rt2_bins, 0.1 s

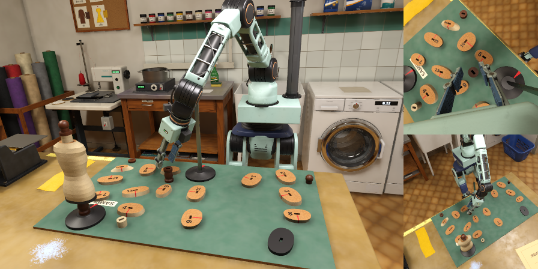R 500 -303 93, -22 -42 -88, -89 46 0, 48. Base. Camera 1316 48 517, -90 -24 -36, -24 97 -5

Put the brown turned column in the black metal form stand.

0 127 130 125 128 128 126 166 128 128 128
